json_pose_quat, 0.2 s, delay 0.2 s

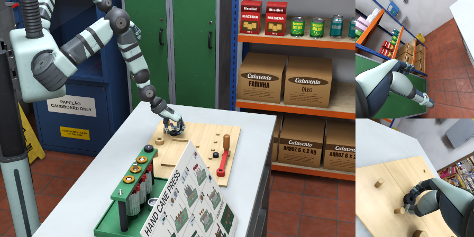R 507 -246 25, 0 1 -100, 91 -41 0, 28, tips 13 19 104, 20 59 105, 5 59 105, -9 33 55. L 489 277 246, 0 0 -100, -100 0 0, 81, tips 13 10 103, 18 -89 104, 3 -89 105, -11 -90 102. Base. Camera -88 -1901 1013, 31 83 -47, 93 -36 -3
{"right": {"position": [0.507, -0.246, 0.025], "rotation": [0.002, -0.840, -0.542, -0.003], "gripper": 0.028, "thumb": [0.013, 0.019, 0.104], "index": [0.020, 0.059, 0.105], "middle": [0.005, 0.059, 0.105], "ring": [-0.009, 0.033, 0.055]}, "left": {"position": [0.489, 0.277, 0.246], "rotation": [0.001, 0.707, -0.707, 0.000], "gripper": 0.081, "thumb": [0.013, 0.010, 0.103], "index": [0.018, -0.089, 0.104], "middle": [0.003, -0.089, 0.105], "ring": [-0.011, -0.090, 0.102]}, "base": [0.000, 0.000, 0.000]}

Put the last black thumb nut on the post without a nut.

{"right": {"gripper": 0.010, "thumb": [0.014, 0.032, 0.102], "index": [0.019, 0.054, 0.104], "middle": [0.005, 0.053, 0.103], "ring": [-0.009, 0.034, 0.053]}}
